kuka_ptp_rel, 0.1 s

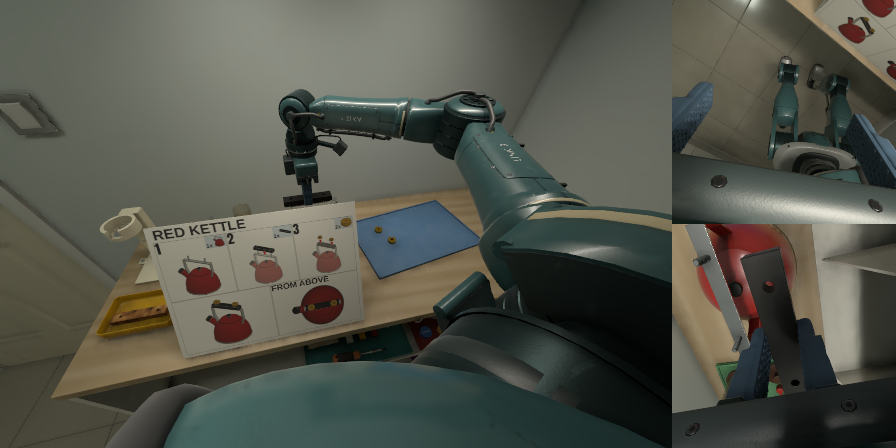R joints 96 44 -95 85 -86 89 -29, 528 -252 222, 1 0 -100, -93 36 0, 23. L joints -24 138 61 98 137 -103 49, 357 215 499, 0 0 -100, 0 -100 0, 110. Torso joints 432. Base. Head -34 43. Camera 98 -47 565, 60 -41 -68, -57 -82 0

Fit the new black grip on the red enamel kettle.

R: PTP_REL {A1 -0.06, A2 -0.10, A3 0.01, A4 -0.72, A5 -0.02, A6 0.01, A7 -0.61}
R: GRIP(15.2)
